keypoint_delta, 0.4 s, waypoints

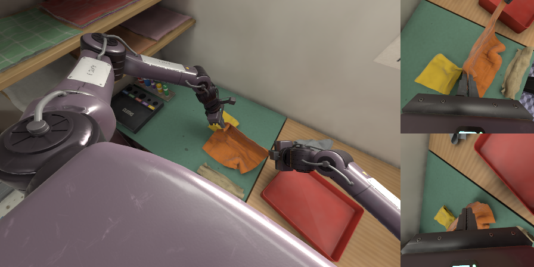R 311 650 282, -2 88 48, 3 48 -87, 1. L 108 649 429, 41 91 -10, -23 0 -97, 2. Base. Head 35 59. Camera 807, 0 86 51, 100 0 0

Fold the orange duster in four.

R509511515502504494502500502 L510513512504498499504498509 B500500500
